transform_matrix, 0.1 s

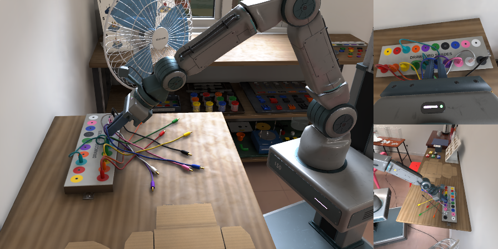R 695 -167 59, 67 -24 -70, -34 -94 -1, 9. Camera 869 646 545, -38 -78 -50, -90 43 2
matrix: 0.657 -0.342 0.672 0.695 -0.248 -0.939 -0.237 -0.167 0.712 -0.011 -0.702 0.059; gripper: 0.009

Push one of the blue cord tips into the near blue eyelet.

matrix: 0.657 -0.343 0.671 0.695 -0.248 -0.939 -0.238 -0.167 0.712 -0.010 -0.703 0.054; gripper: 0.000
